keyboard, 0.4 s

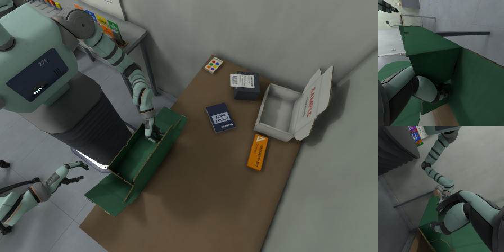R -385 697 139, 50 84 21, 37 -42 82, 26, tips 13 20 104, 18 58 105, 3 59 105. L -114 777 305, 65 72 -24, 43 -9 90, 0, tips 9 -33 104, 17 -42 105, 1 -42 105. Base. Camera 1574, 1 90 43, 100 -1 0

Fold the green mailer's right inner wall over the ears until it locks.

R> a14 f6 s85 k8 l7 z2 thumb 0 1 0 middle 0 1 0
